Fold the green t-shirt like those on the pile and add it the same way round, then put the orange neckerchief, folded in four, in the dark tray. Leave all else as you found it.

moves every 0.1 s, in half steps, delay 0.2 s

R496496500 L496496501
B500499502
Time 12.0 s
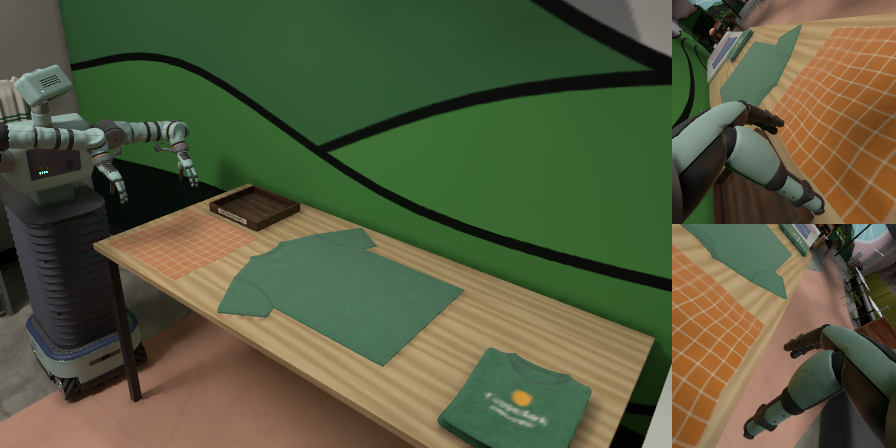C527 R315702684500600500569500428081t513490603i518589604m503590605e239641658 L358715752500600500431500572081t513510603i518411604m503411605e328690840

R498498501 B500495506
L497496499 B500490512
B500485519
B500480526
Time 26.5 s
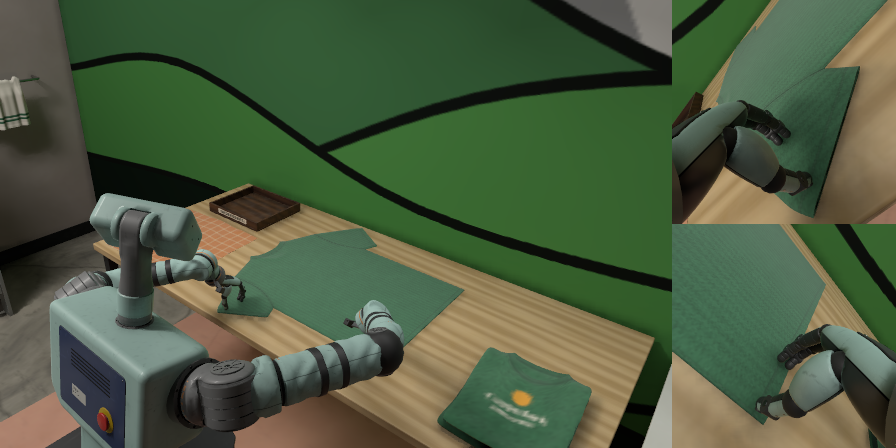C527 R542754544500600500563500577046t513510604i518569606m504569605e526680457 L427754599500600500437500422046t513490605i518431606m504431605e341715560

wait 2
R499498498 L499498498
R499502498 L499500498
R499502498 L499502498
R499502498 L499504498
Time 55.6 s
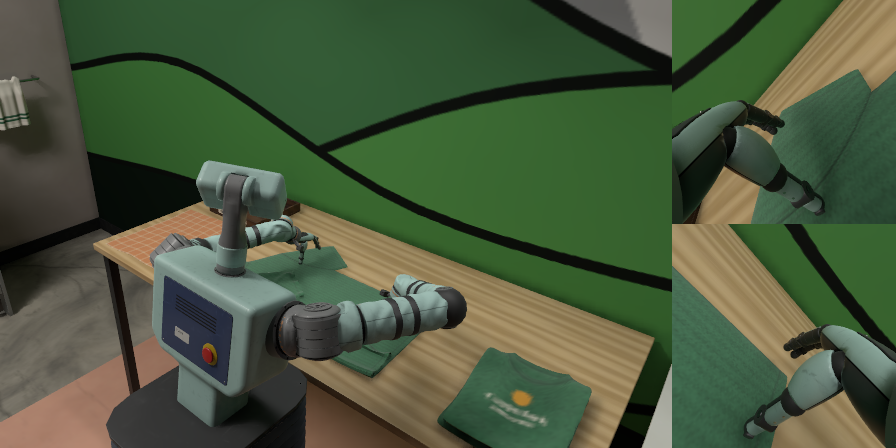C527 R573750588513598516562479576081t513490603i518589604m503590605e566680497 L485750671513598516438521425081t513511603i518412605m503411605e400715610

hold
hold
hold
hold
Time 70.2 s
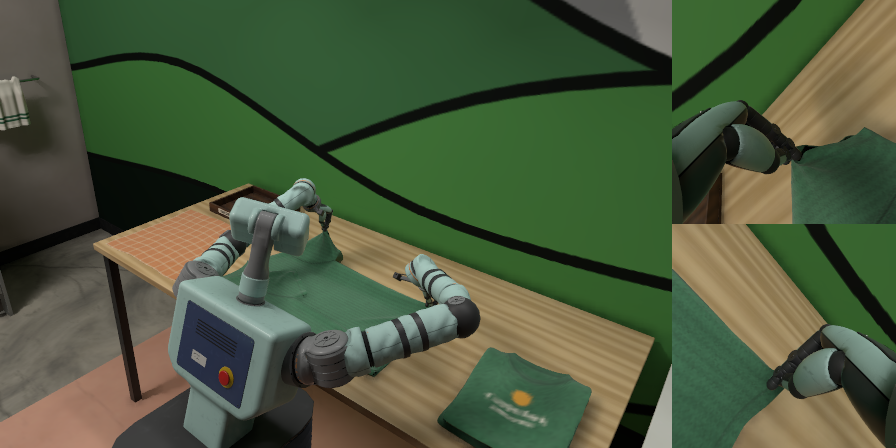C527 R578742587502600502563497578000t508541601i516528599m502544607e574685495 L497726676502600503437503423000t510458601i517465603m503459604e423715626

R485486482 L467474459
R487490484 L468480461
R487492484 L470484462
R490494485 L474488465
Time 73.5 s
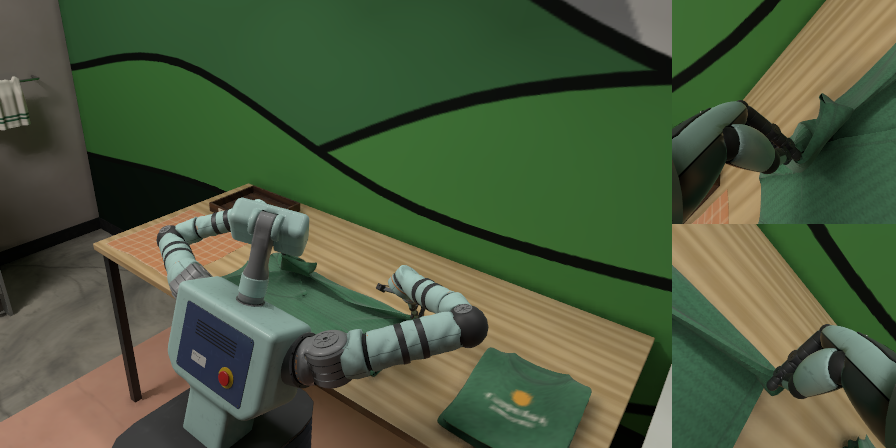C527 R565742571502600502563497578000t508541601i516527599m502544607e575683482 L463730635502600502437503423000t510458601i517465603m503459604e375709618

R491510488 L479532474
R494510490 L481532478
R492510490 L484532481
R493510492 L486530482
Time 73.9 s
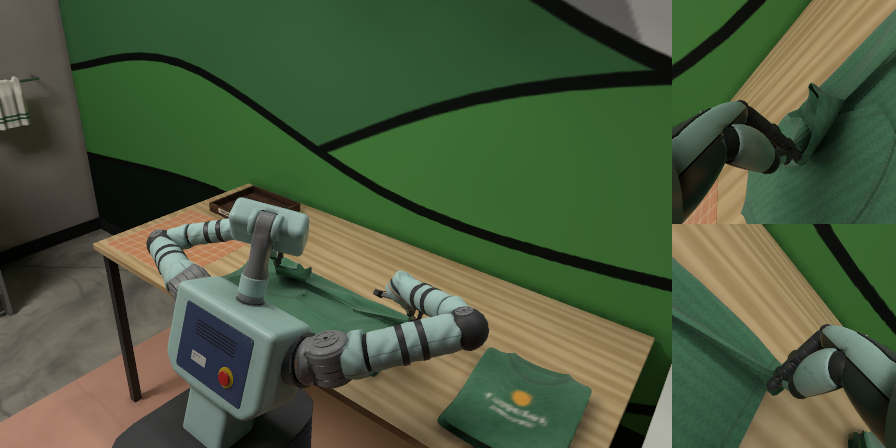C527 R563745569502600502563497577000t508541601i516527599m502544607e575683482 L459737630502600502437503423000t510458601i517465603m503459604e371711616

R495508493 L487528484
R495508493 L489524487e493526492
R496506495 L491520488
R499502496 L495510493
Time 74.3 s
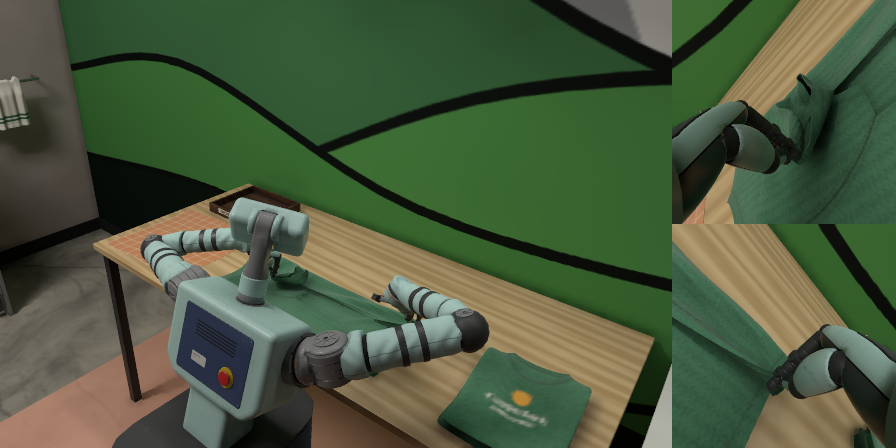C527 R562748567502600502563497577000t508541601i516527599m502544607e575685481 L455745626502600502437503423000t510458601i517465603m503459604e366716612

hold
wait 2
L497498499
hold
hold
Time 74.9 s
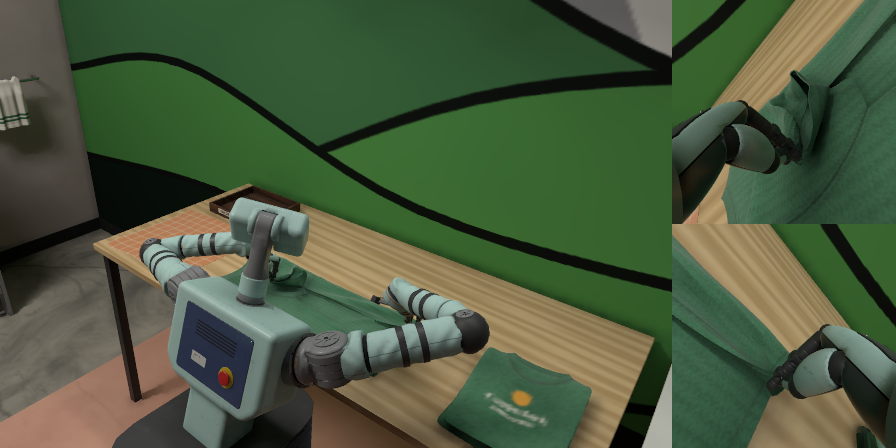C527 R562749567502600502563497577000t508541601i516527599m502544607e576685481 L455746625502600502437503423000t510458601i517465603m503459604e366717612

hold
hold
R495498493 L498498494
R491498488 L495498493
R488498485 L493498492
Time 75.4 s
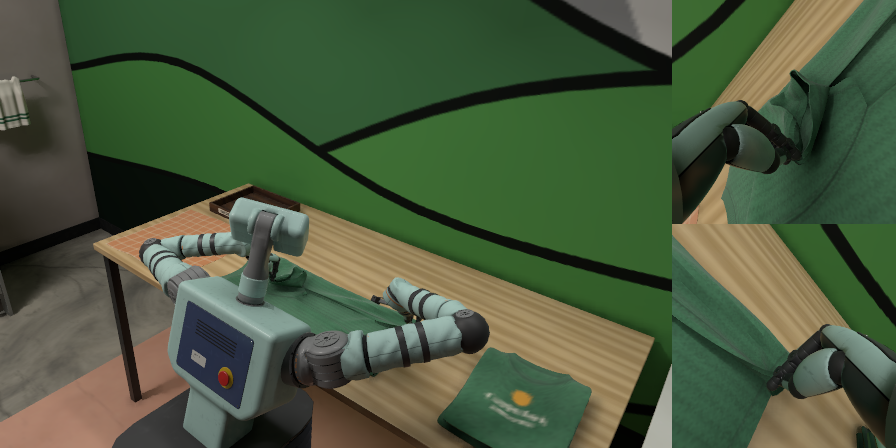C527 R562749567502600502563497577000t508541601i516527599m502544607e576685481 L455747625502600502437503423000t510458601i517465603m503459604e365717611

R486500482 L493498492
R486500482 L495498491
R487500484 L495498491
R490500485 L493498492
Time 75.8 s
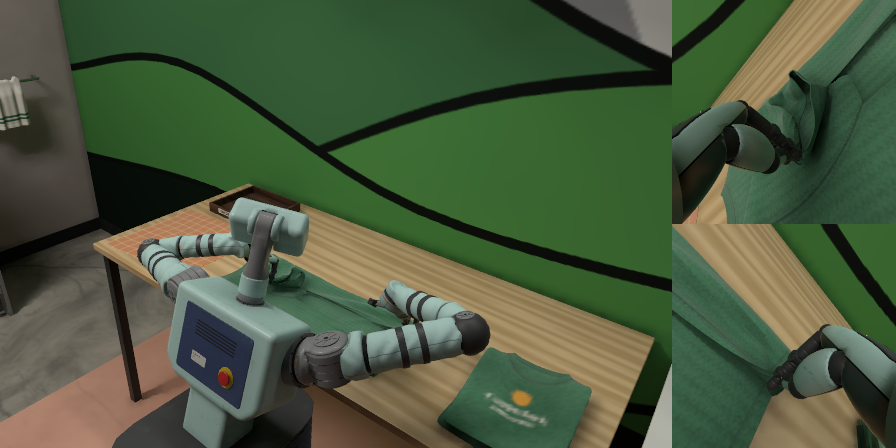C527 R559749563502600502563497578000t508541601i516527599m502544607e576685479 L454747624502600502437503423000t510458601i517465603m503459604e364717611

R490500487 L493498492
R495498491
hold
hold
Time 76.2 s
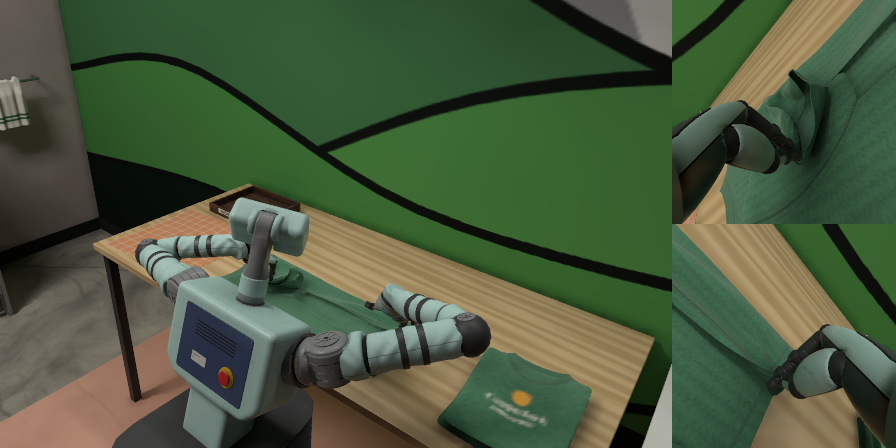C527 R557750561502600502563497577000t508541601i516527599m502544607e576685478 L453747622502600502437503423000t510458601i517465603m503459604e363716610

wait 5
Rt509526483i499491493m503483490 L499498498t508475483i497517489m501511495
Rt506509494i501506502m501497495 Lt505491494i499503497m500498499
Rt504483502i502530508m501514498 Lt503517503i501481503m500485502
Rt504469504i502538507m501521500 Lt503531504i502468503m499475502
Rt504463504i503534505m502517498 Lt504537504i500467502m500480502
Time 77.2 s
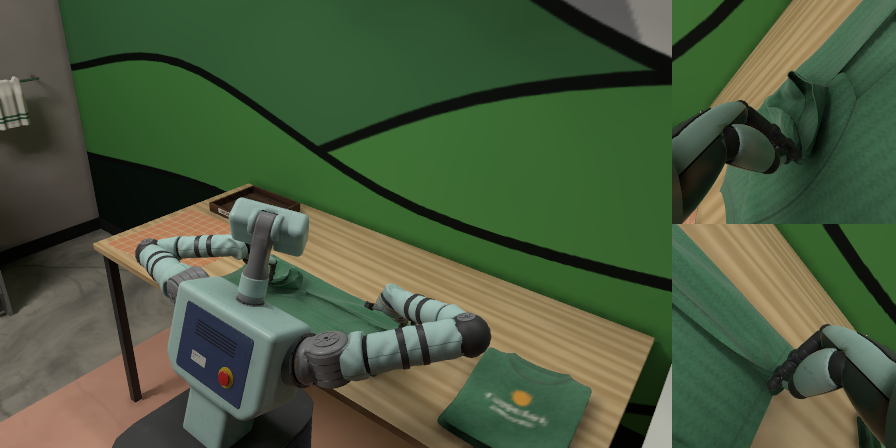C527 R557750561502600502563497577000t509542601i516529599m502545607e576685478 L453747623502600502437503423000t509458601i517465603m503458604e363716610

Rt503476502i500519500m501513499 Lt504531502i499474500m501486500
Rt500492500 Lt501511500i499492500
Ri499503500m500503500 Lt500501500i500499500
Lt500497500
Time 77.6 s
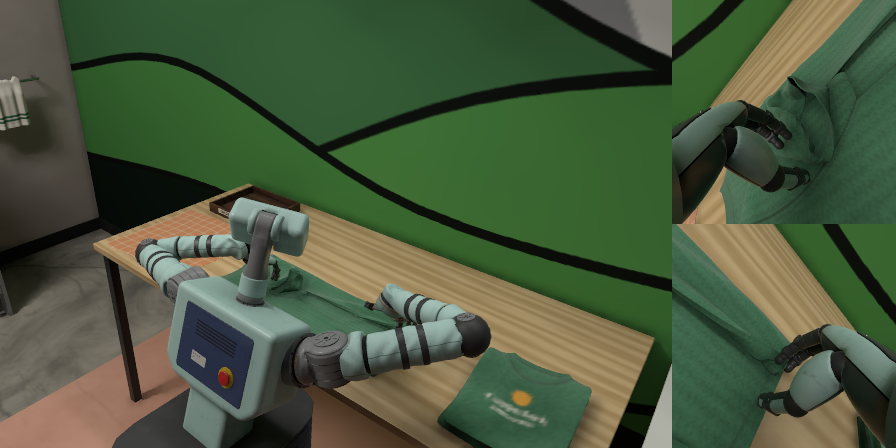C527 R557750561502600502563497577042t513511604i519565605m504565605e576685478 L453747622502600502437503423043t513489605i518432605m503436605e363716610

Rt500501500 Li500502500
hold
Lt500499500
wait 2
R499496498 L499494498
R499492498 L500490500
R499488498 L503486501
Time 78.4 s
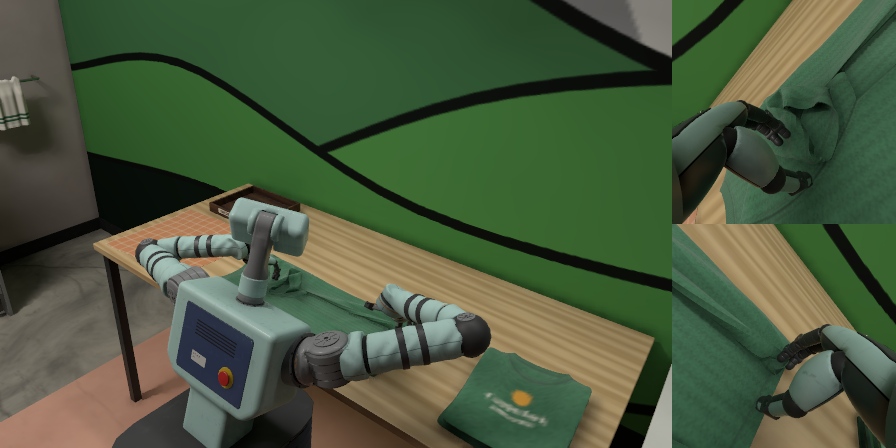C527 R557750561502600502563497578045t513510604i518568605m504568605e576685478 L453747622502600502437503423045t513490604i518432605m504432605e363716610

R499484498 L503482501
R499482498 L503480501
R499482498 L503480501
R499482498 L504480500
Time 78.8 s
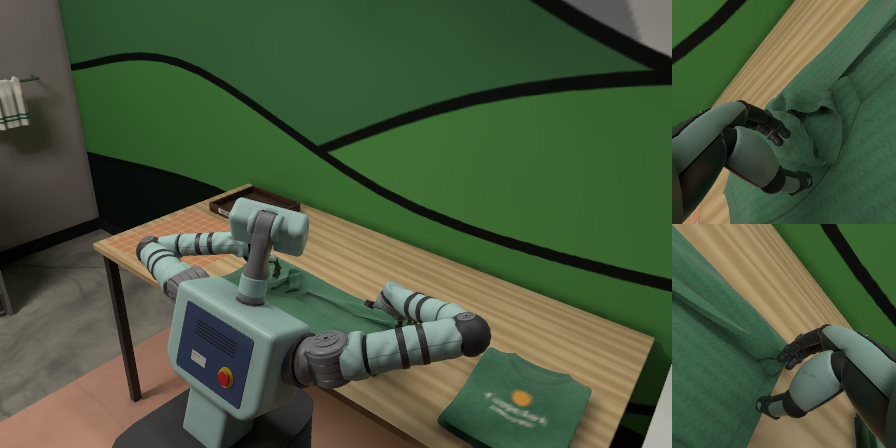C527 R557747561502600502563497577045t513511604i518568605m504568605e575684478 L453745623502600502437503423045t513490604i518432605m504432605e364713611

R499484498 L504480500
R499484498 L503480501
R499486498 L503484501
R499488498 L502486499
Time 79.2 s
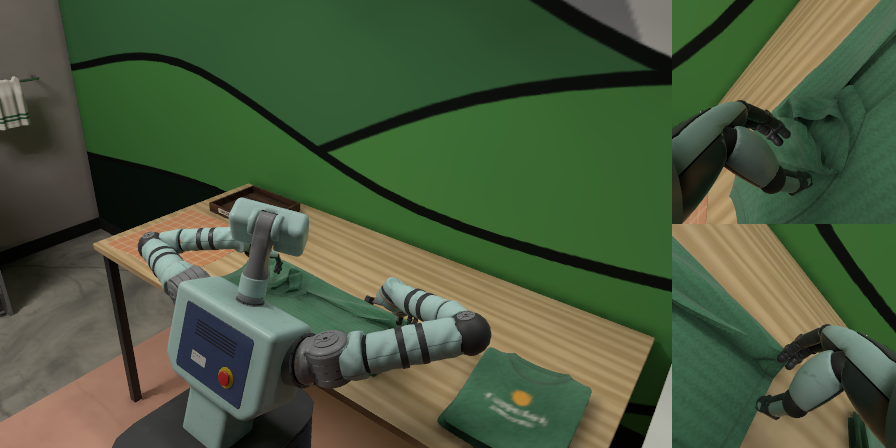C527 R557745561502600502563497577045t513511604i518568605m504568605e575683477 L455741624502600502437502423045t513490604i518432605m504432605e365711612

Le506506504
hold
L497498499
hold
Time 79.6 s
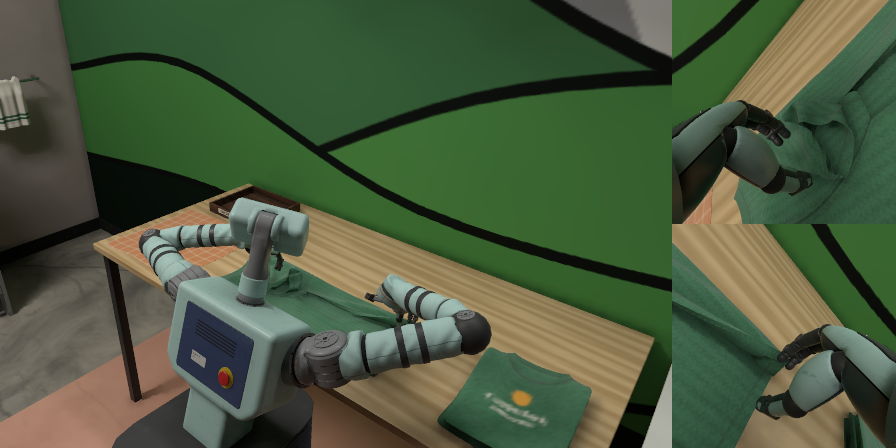C527 R557743561502600502563497578045t513511604i518568605m504568605e575682477 L455739624502600502437503423045t513490604i518432605m504432605e366710613

hold
R499498498 L499498498
R499500498e498492505 L499500498e504506500
R499500498e497486508 Le504504499
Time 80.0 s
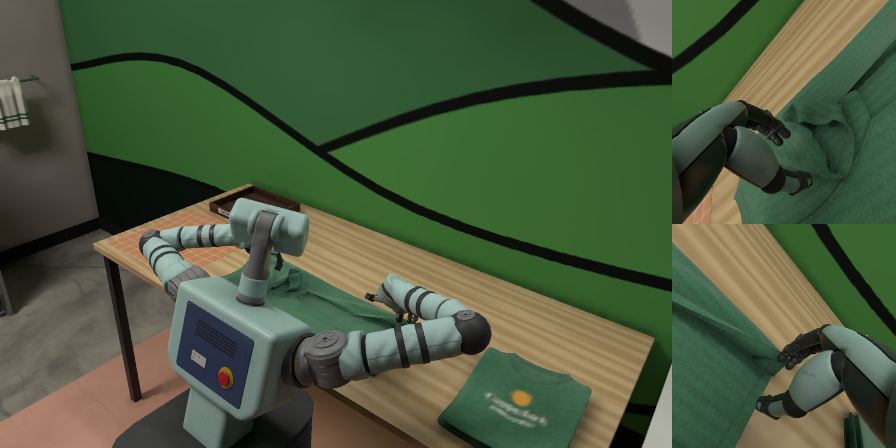C527 R557743561502600502563497577045t513511604i518568605m504568605e575682477 L455739624502600502437503423045t513490604i518432605m504432605e366710613

Re497484508 L497498499e503504497
Re497484508 Le504506494
R499500498e495482508 Le505506490
Re493478509 Le503504486
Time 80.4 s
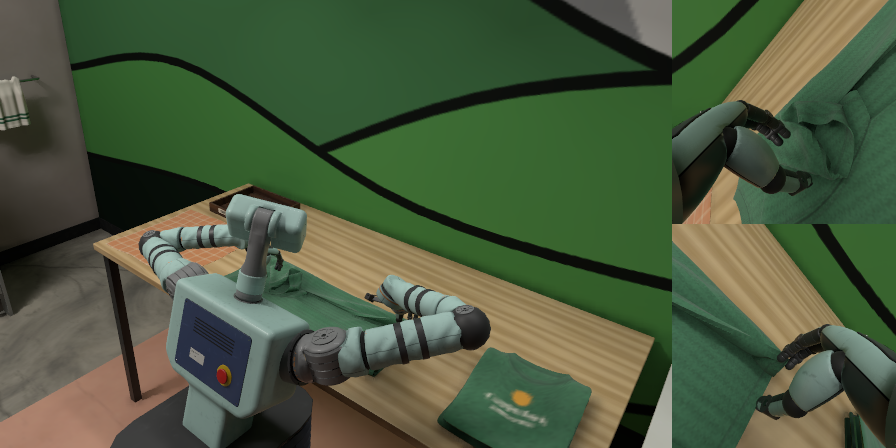C527 R557743561502600502563497577045t513511604i518568605m504568605e574679477 L455739624502600502437503423045t513490604i518432605m504432605e366710612

R499500498501500502500e493478509 Le502502484
Re493480509 Le504502483
Re493480509 Le504500483
R501498497e492482507 Le504498481
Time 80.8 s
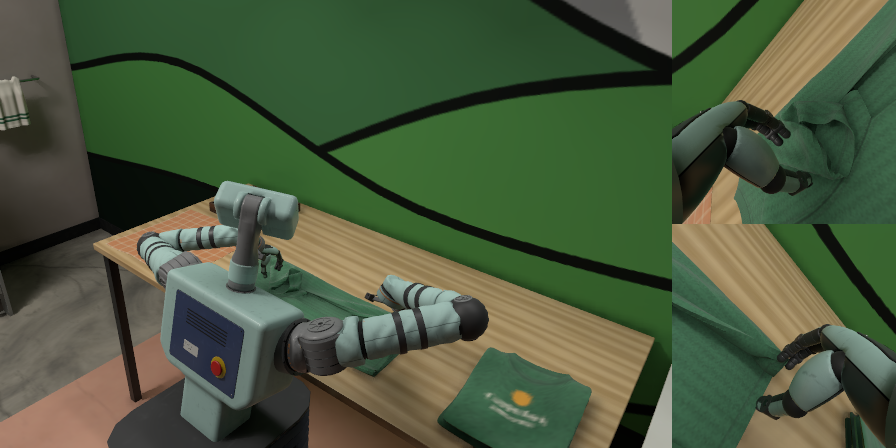C527 R557743561501600502563498577045t513511604i518568605m504568605e572673479 L455739624502600502437502423045t513490604i518432605m504432605e366710608

Re492482507 Le504496481
R499496496e492486507 L499496496e502494484
Re494490507 L499496496e504496488
R499496498e496494506 L499494498e503498492
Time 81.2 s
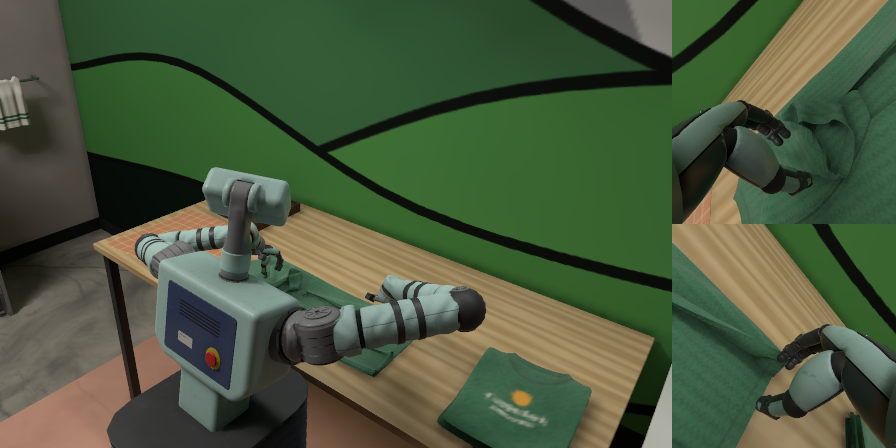C527 R557743561501600502563498578045t513511604i518568605m504568605e570668480 L455739624502600502437503423045t513490604i518432605m504432605e365708604

Le503498497
hold
hold
L499496498
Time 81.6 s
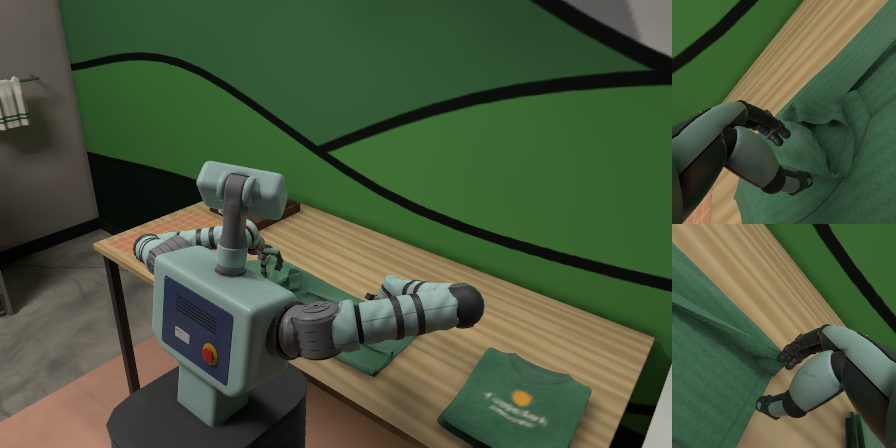C527 R557743561501600502563498577045t513511604i518568605m504568605e570667480 L455739624502600502437502423045t513490604i518432605m504432605e365708603

hold
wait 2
R500492500498500501500t500495500i500505500m500505500 L500492504497500503500t500505500i500495500m500495500
R498486501495500504500t500489500i500511500m500510500 L502488510494500507500t500511500i500489500m500489500
R501486502492502507500t500488500i500512500m500511500 L504486516492500507500t500512500i500488500m500488500
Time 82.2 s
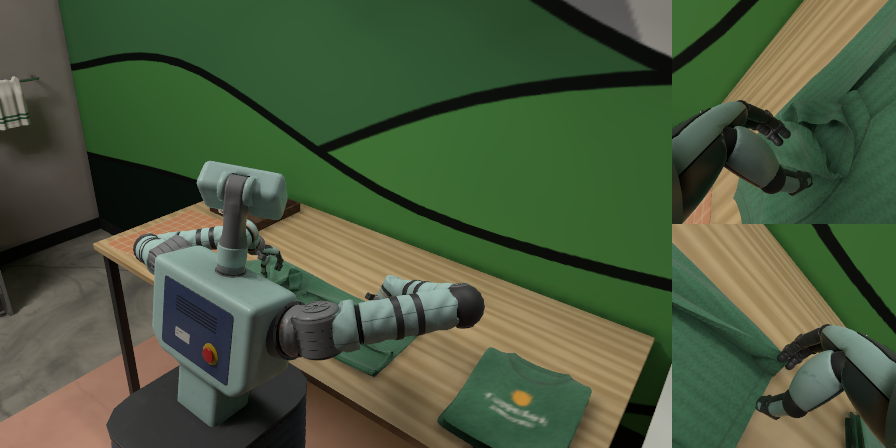C527 R557743561501600502563498577045t513510604i518568605m504569605e570667480 L455739624502600501437502423045t513490604i518432605m504432605e366707603

R503486503490502506500 L505488519490500508500
R502486506490500506500 L506488521488500509500i500497500
R503488507490500508500 L509488524489500511500
R505490509490500508500 L513490527487500511500
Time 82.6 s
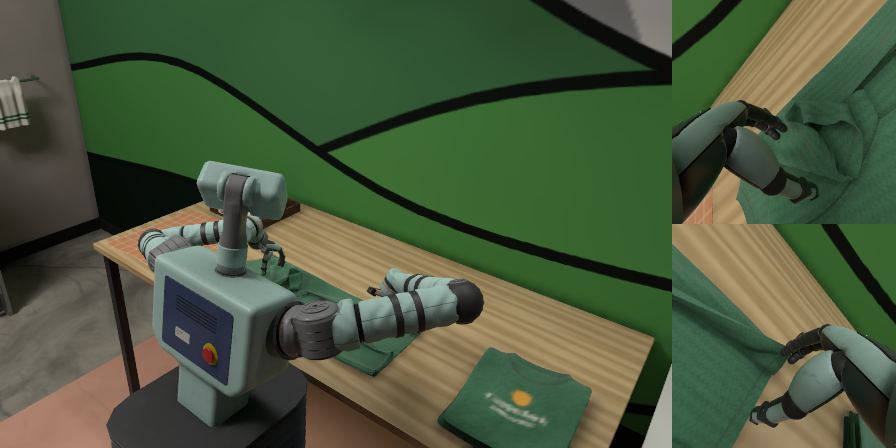C527 R557740562497600495564506577069t512499604i518580606m503580605e569664482 L456737628495600494437492423069t513501604i518420605m504420605e370704607

R507490512488500509500 L513492529487500511500
R508492514489500511500 L516494530487500511500
R510494513489500511500 L517496534488500509500
R510496515488500509500 L523502536491500505500
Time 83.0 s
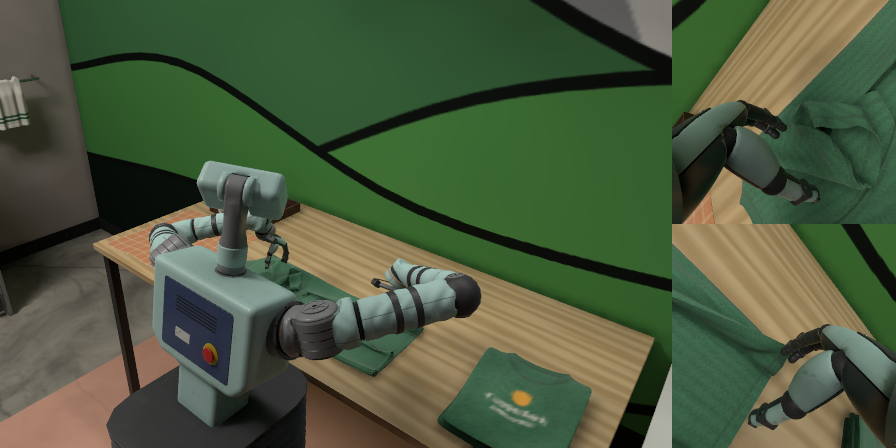C527 R558739564491599488563516576070t512498604i518581606m503580605e568663485 L458736634487598485438481424070t513502604i518419605m504419605e376702610

R511498517490500508500 L526506539
R513506523 L525512537
R516514526 L523520532
R513520516 L514524520
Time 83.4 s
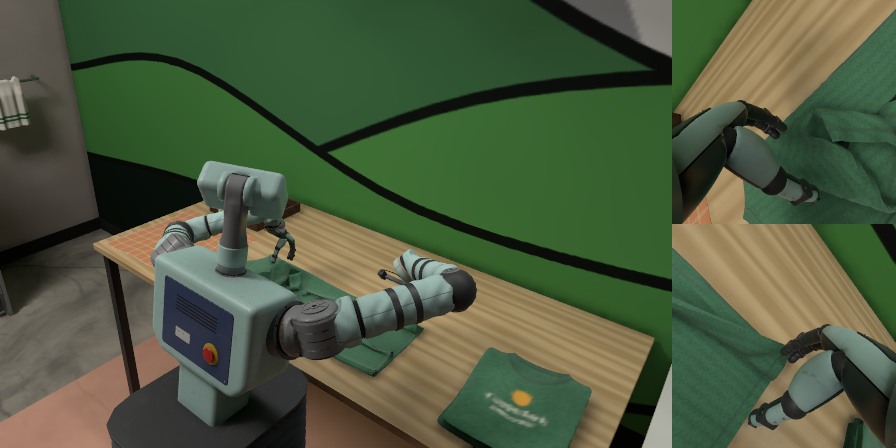C527 R560739568483596479561527574070t512498604i518581606m503580605e567664490 L463737642482596478439472426070t513502604i518419605m504419605e386702613

R507524508 L505524509
R503522501 L501526502
R499520498 L499526498
R496514495 L498514490
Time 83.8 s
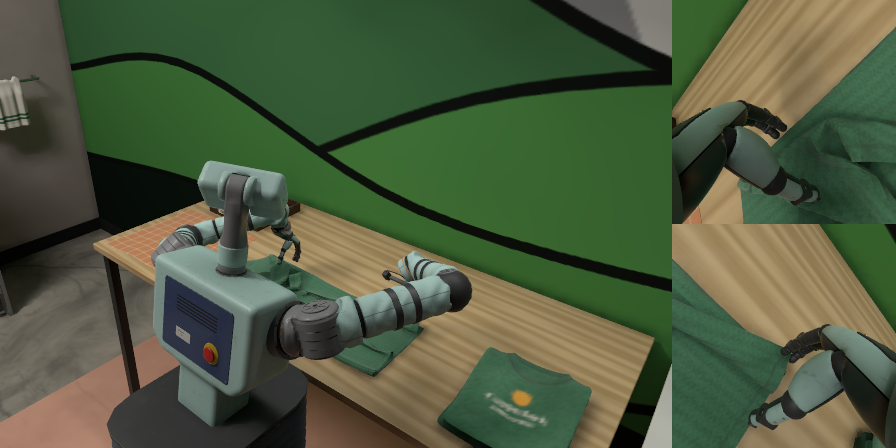C527 R564745572482596479561528574070t512498604i518581606m503580605e566668495 L467744648482596479439472426070t513502604i518419605m504419605e391707613

R494506490 L495502481
R490500487 L491498476e493508494
R490500487 L489498472
R488502485 L490498469
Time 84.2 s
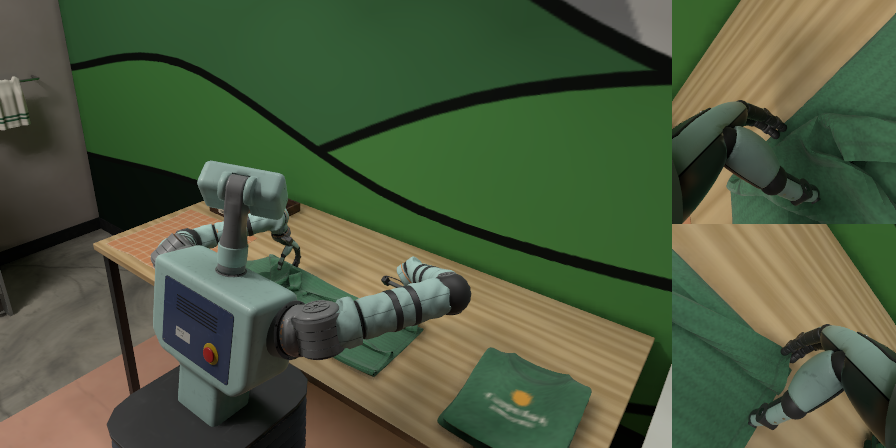C527 R563748572483596479561527574070t512498604i518581606m503580605e567670495 L466747646483596479439473426070t513502604i518419605m504419605e390708612

R487504484 L490498468
R487502484 L489498466
R486500482 L488498464
R486500480 L489498461
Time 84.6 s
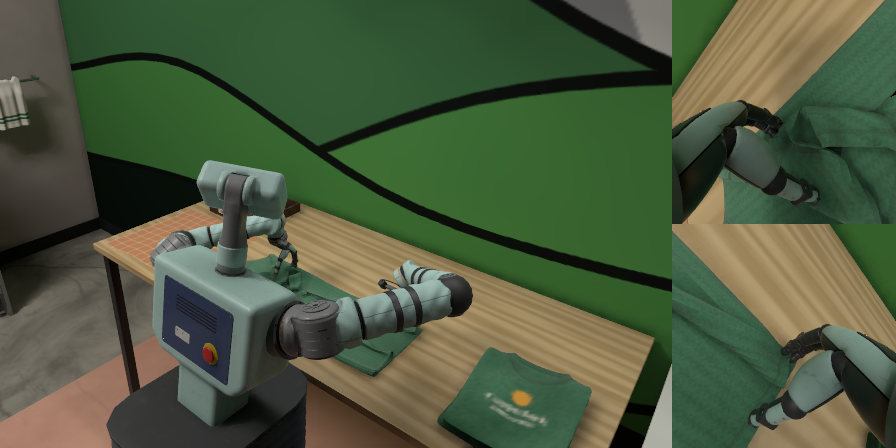C527 R560749569483596479561527574070t512498604i518581606m503580605e567669493 L464747640483596479439473426070t513502604i518419605m504419605e386709611

R485498478 L487498460
R483498479 L487498460
R484498481 L488498458
R486498480 L488498458
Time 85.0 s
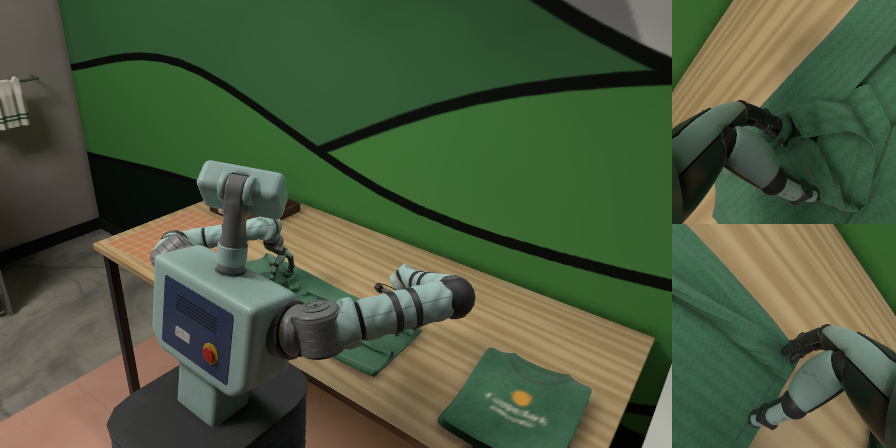C527 R557749565483596479561527574070t512498604i518581605m503580605e568669490 L462748632483596480439473426071t513502604i518419605m504419605e382708610

R486498480 L489498459
R489498487 L492498475
hold
hold
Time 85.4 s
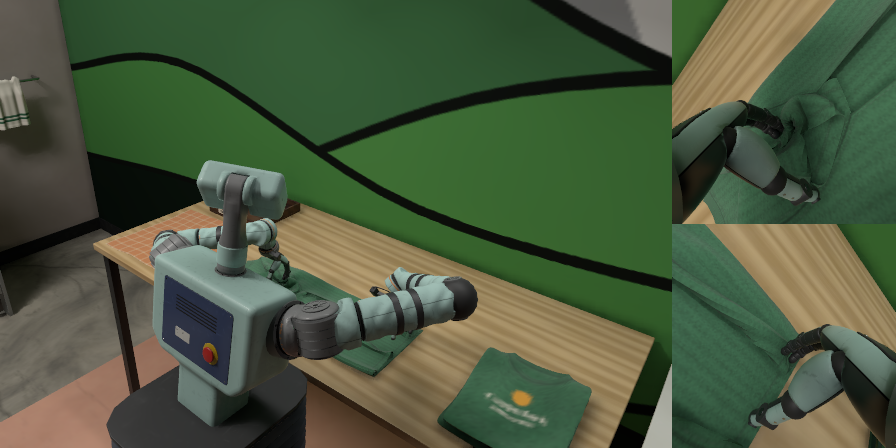C527 R554749561483596479561527574070t512498604i518581605m503580605e568668488 L459748623483596479439473426071t513502604i518419605m504419605e378708609

L499496498
hold
hold
R499496496
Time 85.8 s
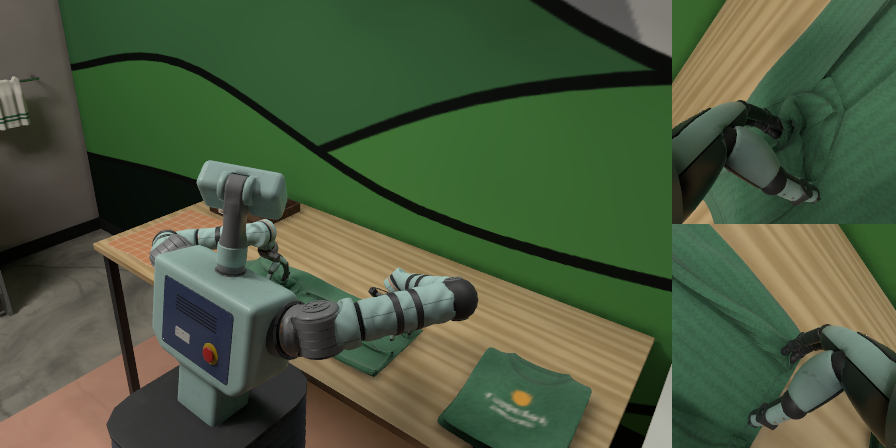C527 R554750560483596479561527574070t512498604i518581605m503580605e568668488 L459748622483596479439473426071t513502604i518419605m504419605e377707609

R497496493 L499490498
R495496491 L501486497
R491496488 L500488494
R490496487 L498494490
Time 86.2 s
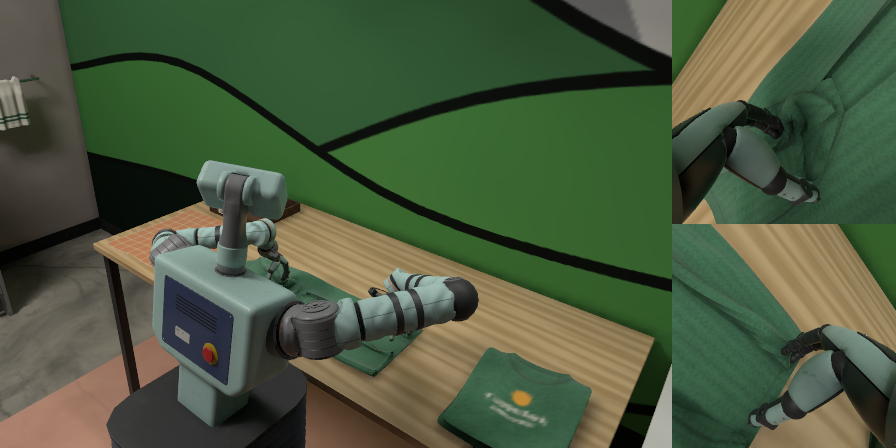C527 R553749559483596479561527574070t512498604i518581605m503580605e569668487 L459747622483596479439473426071t513502604i518419605m504419605e378707609

R488496485 L493496483
R488496485 L491498478e497506497
R487498484 L488498470e494506496
R486498482 L487498466e492500497
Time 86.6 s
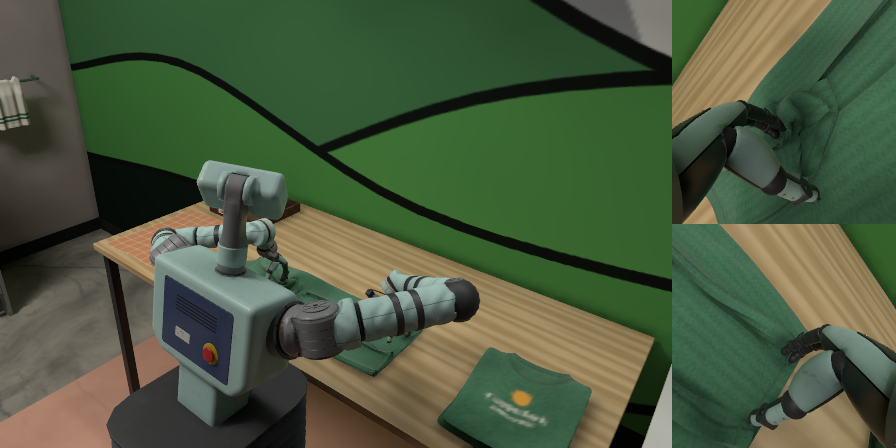C527 R551749557483596479561527574070t512498604i518581605m503580605e569667485 L458746618483596479439473426071t513502604i518419605m504419605e376706609

R486496480 L486496463e490498495
R484496481 L485496461
R483498479 L486498463
R486498480 L486498465
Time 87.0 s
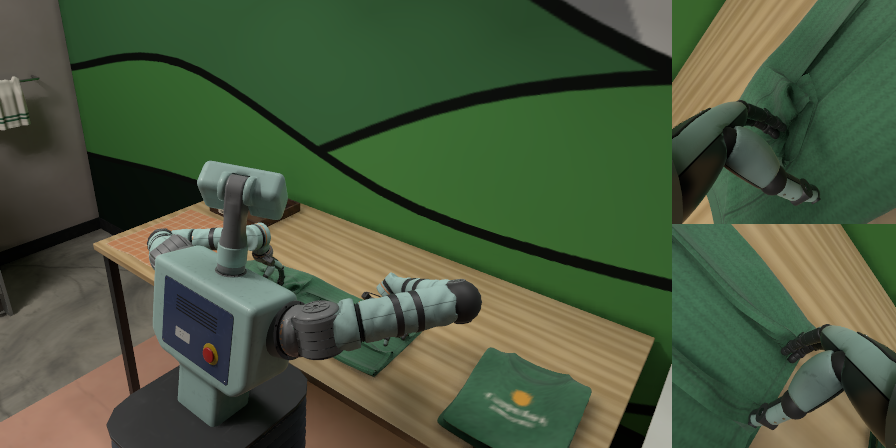C527 R547749553483596479561527574070t512498604i518581605m503580605e569667483 L455746611483596479439473426071t513502604i518419605m504419605e373706608

R486498482 L484498463
R486498482 L483498462
R488498485 L486498463
R491496488 L487498466
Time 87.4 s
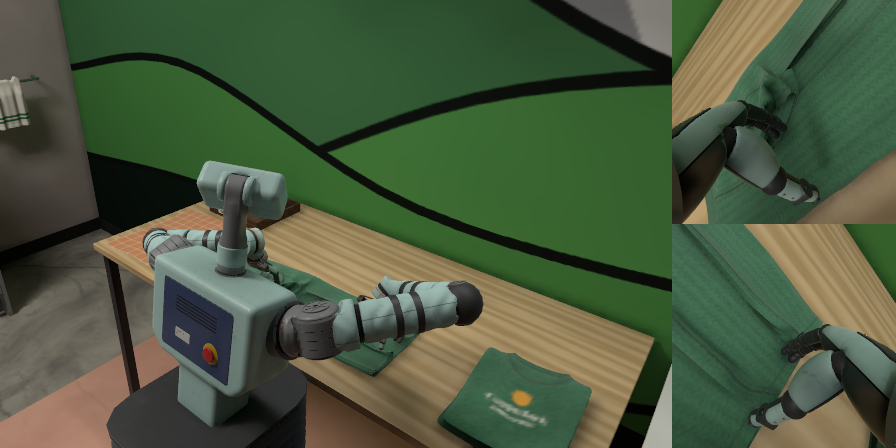C527 R545749549483596479561527574070t512498604i518581605m503580605e570667482 L452746604483596479439473426071t513502604i518419605m504419605e371705607

R491494488 L489498472
R492490490 L492498479
R495484493 L494492485
R495480493 L496486489e504500500
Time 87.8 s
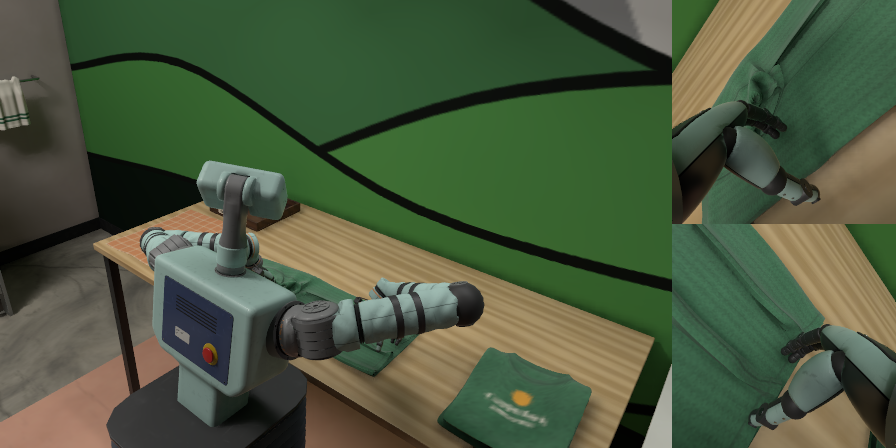C527 R543749547483596479561527574070t512498604i518581605m503580605e570666481 L449747597483596479439473426071t513502604i518419605m504419605e369704606

R495478493 L497480493e504502500
R496480495 L499474492e509512501
R497482497 L503472490501500502500e526568484
R499484496 L499476498e535616457
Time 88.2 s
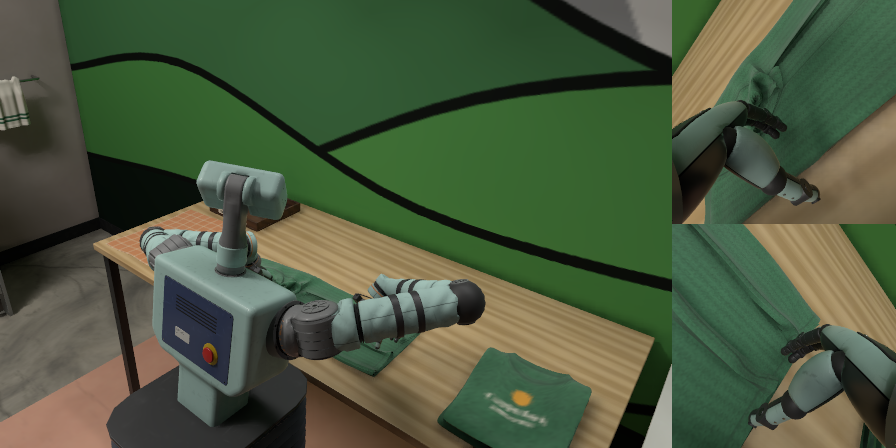C527 R542744546483596479561527574070t512498604i518581605m504580605e569664479 L448743595483596479439473426071t513502604i518419605m504419605e370705606

R499488498 L496486501500500500500e524584463
Le511530485
hold
R499498498
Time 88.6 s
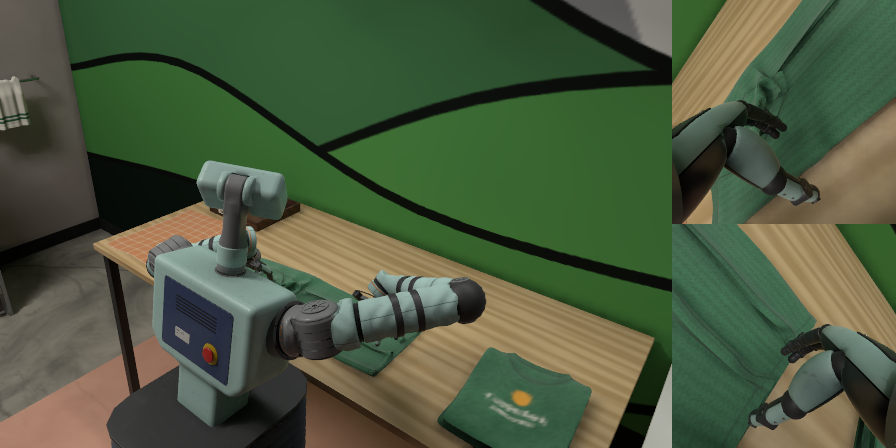C527 R542742546483596479561527574070t512498604i518581605m503580605e569662478 L448740595483596479439473426071t513502604i518419605m504419605e374721600

L500498500
L501494504500506500500
L505492507500512500500
L506492510500514500500
L507490512500516500500
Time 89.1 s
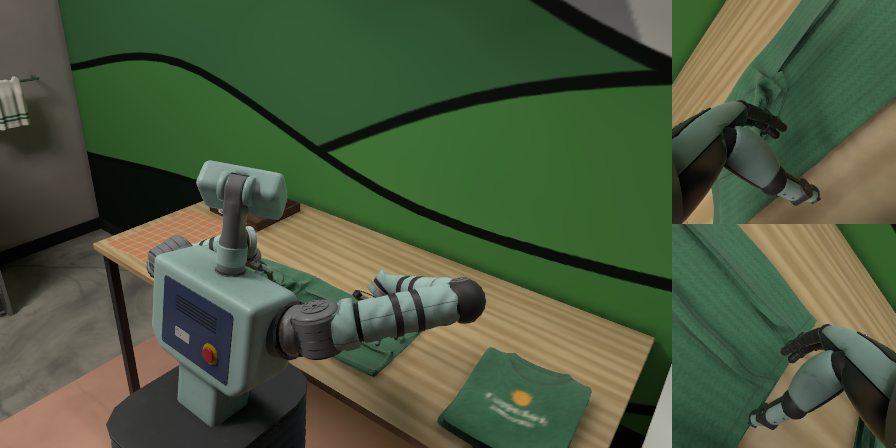C527 R542742546483596479561527574070t512498604i518581605m503580605e569662478 L449740596482596479437472428071t513502604i518419605m504419605e375721600

L510490513500518500500
L510490515502520499500e518518497
L510490515502522499500e519520495
L510492515500524500500e520514497
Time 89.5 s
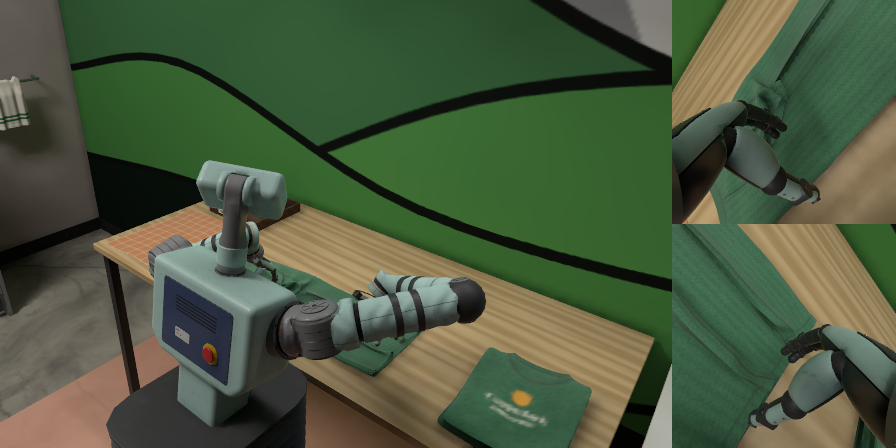C527 R542742546483596479561527574070t512498604i518581605m504580605e569662478 L450738599479596481429472435071t513502604i518419605m504419605e376722600

L510492515500524500500e520512497
L511492517500524500500e523514498
L511492517500526500500
L511494517502526499500
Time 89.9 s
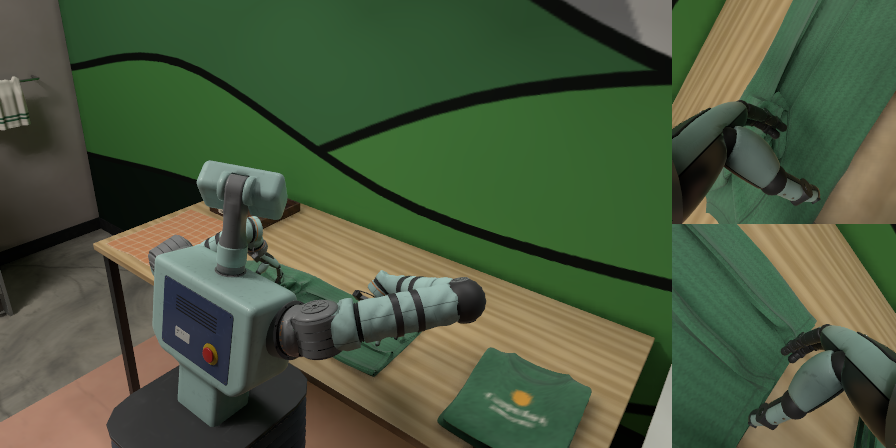C527 R542742546483596479561527574070t512498604i518581605m503580605e569662478 L453737603476596486417472451071t513502604i518419605m504419605e381726599

L512494519502526499500
L513496516500528500500
L513496516500528500500e528510500
L513496516502528499500e530510499
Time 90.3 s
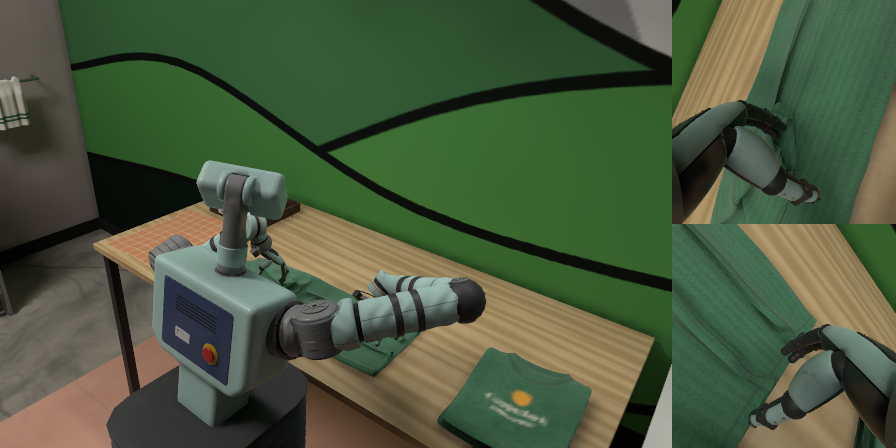C527 R542742546483596479561527574070t512498604i518581605m503580605e569662478 L456736608474596491409472470071t513502604i518419605m504419605e386728599

L511496517502528499500e527506503
L511496517500526500500e520498507
L514498518500526500500e518490512
L514500518502526499500
